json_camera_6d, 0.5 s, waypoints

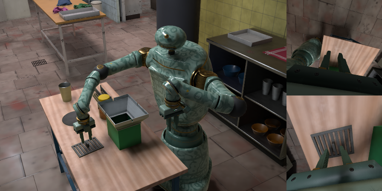R -319 246 1722, 4 87 49, 83 -30 47, 35. L 133 144 1399, 4 87 50, -88 26 -39, 24. Base. Camera 1111, -4 -87 -49
{"right": {"position": [-0.319, 0.246, 1.722], "rotation": [-0.559, -0.392, 0.730, 0.828, -0.304, 0.471], "gripper": 0.035}, "left": {"position": [0.133, 0.144, 1.399], "rotation": [0.470, 0.422, -0.775, -0.882, 0.264, -0.392], "gripper": 0.024}, "base": [0.000, 0.000, 0.000]}

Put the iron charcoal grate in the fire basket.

{"right": {"position": [-0.318, 0.274, 1.738], "rotation": [-0.560, -0.392, 0.730, 0.828, -0.303, 0.472], "gripper": 0.000}, "left": {"position": [0.134, 0.144, 1.399], "rotation": [0.470, 0.422, -0.775, -0.882, 0.264, -0.391], "gripper": 0.024}, "base": [0.000, 0.000, 0.000]}
